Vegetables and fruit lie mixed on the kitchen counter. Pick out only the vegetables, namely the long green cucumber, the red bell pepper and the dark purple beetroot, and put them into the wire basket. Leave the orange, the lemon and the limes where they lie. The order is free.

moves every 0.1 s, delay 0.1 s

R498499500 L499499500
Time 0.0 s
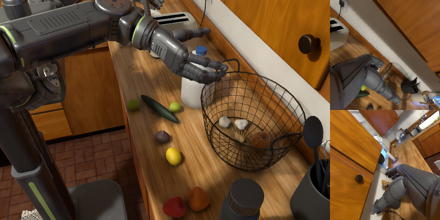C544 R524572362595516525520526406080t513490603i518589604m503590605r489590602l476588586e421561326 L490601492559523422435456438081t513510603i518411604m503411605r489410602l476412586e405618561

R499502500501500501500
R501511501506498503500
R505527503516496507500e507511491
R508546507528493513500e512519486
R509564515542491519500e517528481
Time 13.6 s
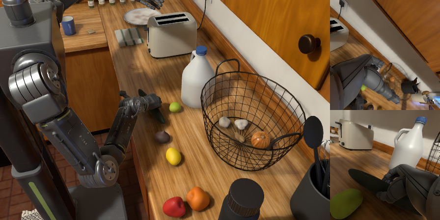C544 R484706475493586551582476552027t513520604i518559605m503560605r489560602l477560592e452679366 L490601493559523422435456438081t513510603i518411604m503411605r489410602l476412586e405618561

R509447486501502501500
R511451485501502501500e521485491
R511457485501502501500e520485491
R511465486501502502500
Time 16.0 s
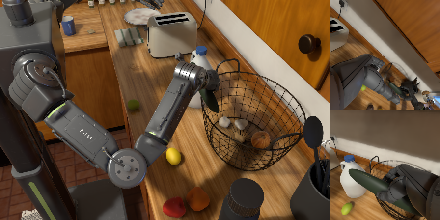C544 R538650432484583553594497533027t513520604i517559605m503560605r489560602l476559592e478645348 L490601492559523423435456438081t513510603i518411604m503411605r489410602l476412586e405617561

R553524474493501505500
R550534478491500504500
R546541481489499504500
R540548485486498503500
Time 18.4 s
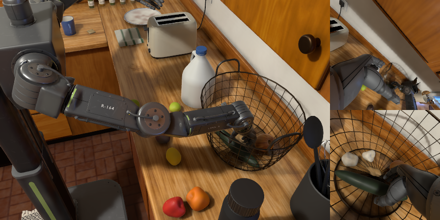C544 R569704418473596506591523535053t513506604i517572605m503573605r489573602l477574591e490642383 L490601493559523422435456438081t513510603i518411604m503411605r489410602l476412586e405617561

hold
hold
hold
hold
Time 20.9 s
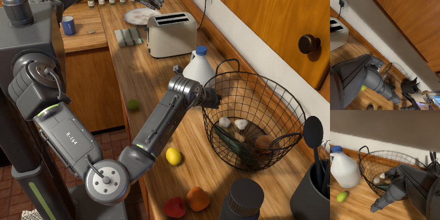C544 R524655418488583554598501521080t513492604i518586605m503587605r489587602l476586587e463639327 L490601492559523422435456438081t513510603i518411604m503411605r489410602l476412586e405617561

R449544502502506494500
R456552504500506494500
R461555505500506495500
R465555505499506495500
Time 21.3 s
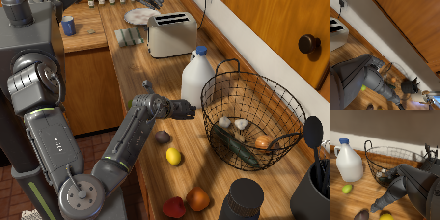C544 R508670418499583556599493513080t513492604i518586605m503587605r489587602l476586587e452643322 L490601492559523422435456438081t513510603i518411604m503411605r489410602l476412586e405618561

R467553505498506495500
R470547504497506495500
R474540503497505496500
R479531502498504497500
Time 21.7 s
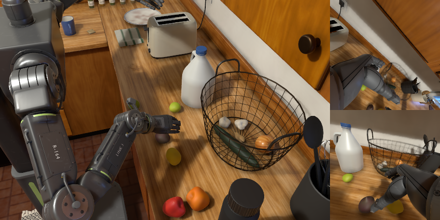C544 R499686420506584554599488507080t513492604i518586605m503587605r489587602l476586587e444653324 L490601492559523422435456438081t513510603i518411604m503411605r489410602l476412586e405618561

R484523502498503497500
R490513501
R495506500
hold
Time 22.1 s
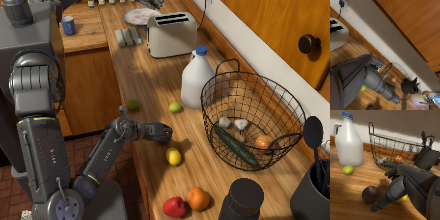C544 R493695421512585552599485503080t513492604i518586605m503587605r489587602l476586587e436660327 L490601493559523422435456438081t513510603i518411604m503411605r489410602l476412586e405618561

hold
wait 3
R500500500
hold
hold
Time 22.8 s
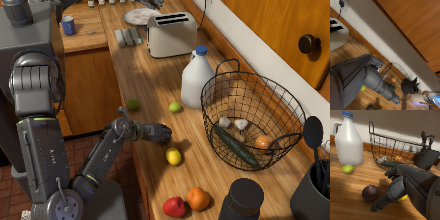C544 R493696421512585552599485503080t513492604i518586605m503587605r489587602l476586587e436660327 L490601493559523422435456438081t513510603i518411604m503411605r489410602l476412586e405618561

hold
R502509506500501501500
R505519513
R508529520501502501500e501526525
R508533523
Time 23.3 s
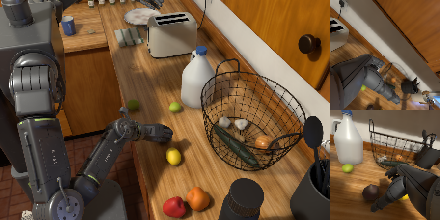C544 R494700423511585552599486502080t513492604i518586605m503587605r489587602l476586587e436665331 L489601492559523423435456438081t513510603i518411604m503411605r489410602l476412586e405618561

R507533523
R505529519t500503500i500499500m500497500r500497500
R503523515t500505501m500499500l500498501
R501517510t500510502i499497501m500497500
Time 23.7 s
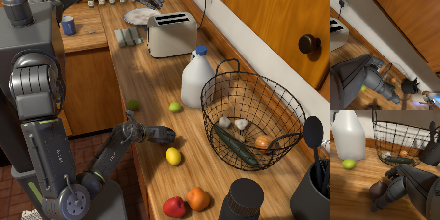C544 R497711431512585552599486501079t513494604i518585605m503585605r489586602l476586587e435673340 L490601493559523423435456438081t513510603i518411604m503411605r489410602l476412586e405618561

R500510506t500501500i499500500m500499500
Rt500498500i500499500
hold
Rt500500499i500502499m500497500r500497500l500501499
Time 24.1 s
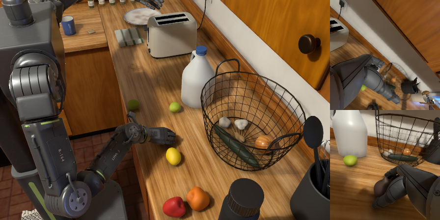C544 R497714433512585552599486501073t513497605i517583606m503584605r489584602l476584588e435674342 L490601493559523422435456438081t513510603i518411604m503411605r489410602l476412586e405618561

Rt500503500i500501499m500495500r500495500l500499500
Rm500495500r500495500l500501500
Rt500504500i500502499m500495500r500495500l500497502
Ri500503498m500495500r500495500l500493504
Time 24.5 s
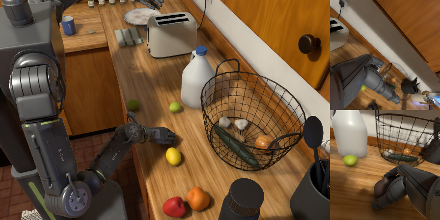C544 R497714433512585552599486501069t513498605i517579607m503579605r489579602l476585587e435674342 L490601493559523422435456438081t513510603i518411604m503411605r489410602l476412586e405618561

Rm500495500r500495500l500498501
Rt500503500i500508498m500499500r500495500l501497501
Rt500503500m500501500r500495500l501497501
Rr500495500l500498501
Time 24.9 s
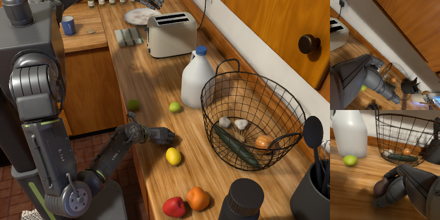C544 R497714433512585552599486501064t513502605i517582606m503576605r489574602l477580590e435674342 L490601493559523422435456438081t513510603i518411604m503411605r489410602l476412586e405618561

Rt500503499r500495500l500494502
Rt500499500m500499500r500504500l500494501
Rt500505500i500497501m500498500r500505500l500501500
Rt500511500i500494502m500496500l500504499
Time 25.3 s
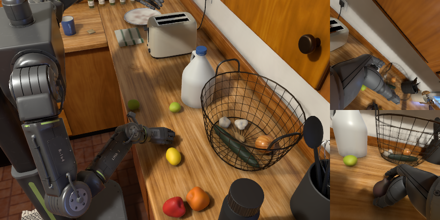C544 R497714433512585552599486501066t513503605i517587605m503576605r489573602l477573592e435674342 L490601493559523422435456438081t513510603i518411604m503411605r489410602l476412586e405618561

Rt500516500i500491502m500495500r500501500l500504499
Rm500495500r500498500l500499500
Rt500512499i500494500m500491499l500497501
Ri500496500m500490499l500497501
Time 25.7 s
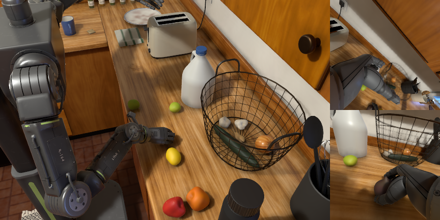C544 R497714433512585552599486501054t514510605i517578607m503576605r489576602l477577591e435674342 L490601493559523422435456438081t513510603i518411604m503411605r489410602l476412586e405618561

hold
Ri500498500m501489499r501497500l500498500
Rl500498500
Rt498511498
hold
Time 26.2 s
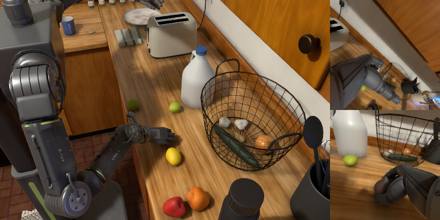C544 R497714433512585552599486501051t514510605i517573607m503575605r489575602l477573592e435674342 L490601493559523422435456438081t513510603i518411604m503411605r489410602l476412586e405618561

R499498499
R499490499
R500480499
R502467499e513491493
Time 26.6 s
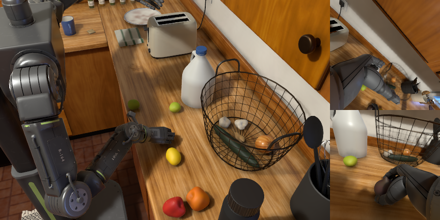C544 R497712433512585552599486501051t513510604i517573607m503575605r490575602l477573592e436674342 L490601493559523422435456438081t513510603i518411604m503411605r489410602l476412586e405618561

R503458498501500501500e518488491
R506451497501499501500
R508448497502498500500
R509451496502498500500
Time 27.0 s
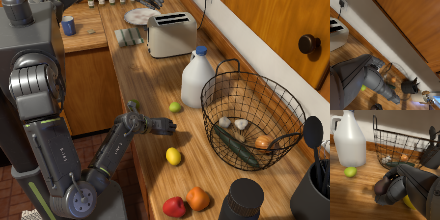C544 R499696432511584553599486501051t513510604i517573607m503575605r490575602l477573592e442669339 L490601493559523422435456438081t513510603i518411604m503411605r489410602l476412586e405618561

R509457496502498500500
R508465497
R508472497501499500500
R505482498501499500500
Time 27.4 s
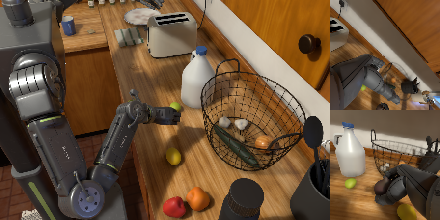C544 R502684432510583555599487503051t513510604i517573607m503575605r490575602l477573592e447666337 L490601493559523422435456438081t513510603i518411604m503411605r489410602l476412586e405618561

hold
hold
Rt500512499i500499500
hold
R500498499
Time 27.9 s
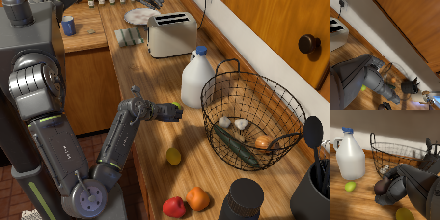C544 R503681431509583555599487503051t513510604i517573607m503575605r490575602l477573592e449664337 L490601493559523422435456438081t513510603i518411604m503411605r489410602l476412586e405618561

R504489498501499501500e509492498
R510477496e516486496
R518463494501499502500
R525453493502498503500
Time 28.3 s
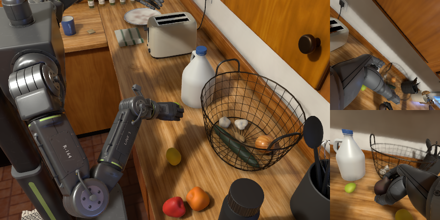C544 R505678431508582556599487504051t514510604i517573607m503575605r490575602l477573592e451662336 L490601493559523422435456438081t513510603i518411604m503411605r489410602l476412586e405618561

R532448492502498504500
R537448492502498504500
R543451491501498505500
R548457491501498505500
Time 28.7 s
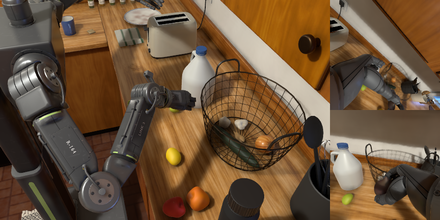C544 R517660428503582558600492506050t514510604i517573607m503575605r490575602l477573592e464652337 L490601492559523423435456438081t513510603i518411604m503411605r489410602l476412586e405618561

R554470491501499507500
R558484491500500507500
R559504491499501508500
R556521491497501508500
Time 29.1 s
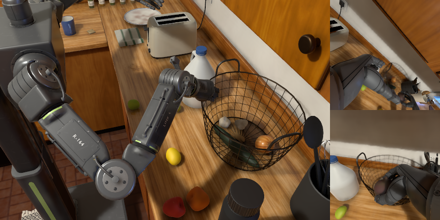C544 R533651426496581558600500508050t514511604i517573607m503575605r490575602l477573592e472648342 L490601492559523423435456438081t513510603i518411604m503411605r489410602l476412586e405618561

R550536491496502509500
R545545491495503510500
R538552491493503511500
R533556490491503512500
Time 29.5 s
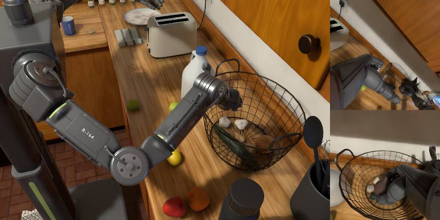C544 R553662422485582555599514506050t514511604i517573607m503575605r490575602l477573592e480647353 L490601492559523423435456438081t513510603i518411604m503411605r489410602l476412586e405617561

R526557489489503514500
R519555488488503516500
R511551488486503517500
R505546488485503517500
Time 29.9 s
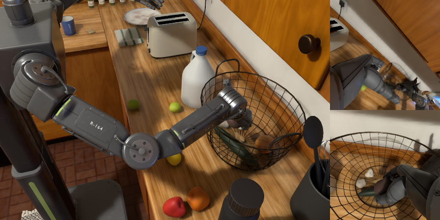C544 R562681419471584546595532501050t514511604i517573607m503575605r490575602l477573592e486645365 L490601492559523423435456438081t513510603i518411604m503411605r489410602l476412586e405617561

R498540489486503516500
R494537489487502515500
R490534490489501512500t498512499m500489499r500497500l500499500
R489531491491501510500
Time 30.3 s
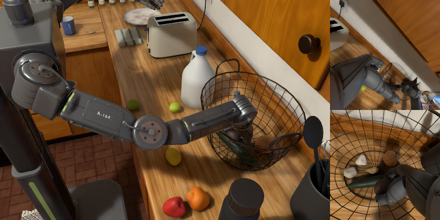C544 R562694415458583536588547493050t514511604i517573607m503575605r490575602l477573592e489643374 L490601493559523423435456438081t513510603i518411604m503411605r489410602l476412586e405617561

R490525493493501506500
R491519495t499509499m501491499r500498500
R493511498498500501500t500503500m500497500r500499500
Rt500499500i500501500m500501500r500501500l500501500
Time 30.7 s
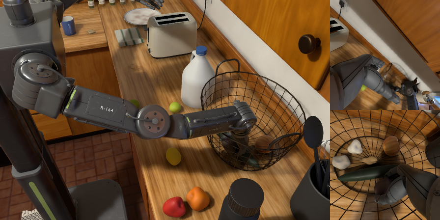C544 R559704413450582529583555488051t513510605i517573607m503575605r489575602l477572592e490642381 L490601493559523422435456438081t513510603i518411604m503411605r489410602l476412586e405617561

Rt500499500i500502500r500502500l500502500
R498499499t500498500i500503501m500502500r500502500l500503500
Rt500498500i500503501m500502500r500503500
Rt500493500i500506500m500505500r500505500l500505499
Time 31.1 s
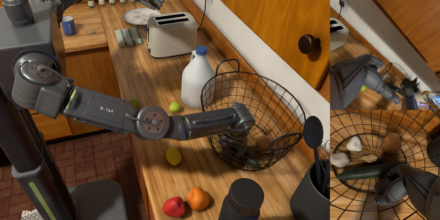C544 R559705412450582529583555488055t514509605i517576607m503577606r489577602l477574592e490642381 L490601493559523422435456438081t513510603i518411604m503411605r489410602l476412586e405617561

Rt500491500i500507499m500503500r500503500l500506498
Rt499492500
hold
Ri501502499
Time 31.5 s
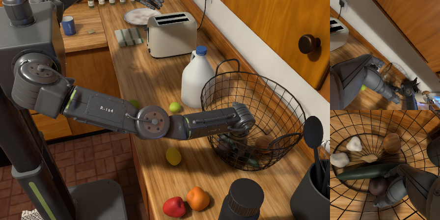C544 R559705412450582529583555488069t513499605i517581606m503581606r489581602l477580590e490642381 L490601493559523422435456438081t513510603i518411604m503411605r489410602l476412586e405617561

Ri501503499
Ri501503498
hold
hold
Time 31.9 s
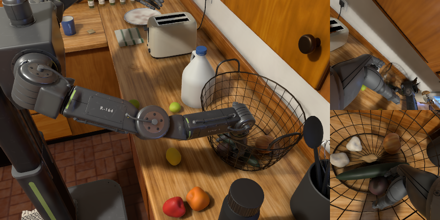C544 R559705412450582529583555488070t513499605i518582605m503581606r489581602l477581590e490642381 L490601493559523422435456438081t513510603i518411604m503411605r489410602l476412586e405617561

Ri501503499
hold
R498499499i500503500
hold
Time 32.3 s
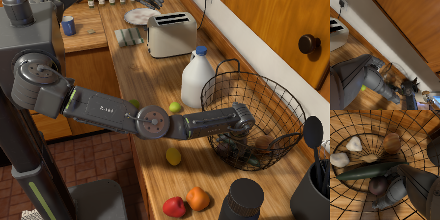C544 R559705412450582529583555488071t513499605i518584605m503581606r489581602l477581590e490642381 L490601493559523422435456438081t513510603i518411604m503411605r489410602l476412586e405617561

R497499499
hold
hold
Ri500499500
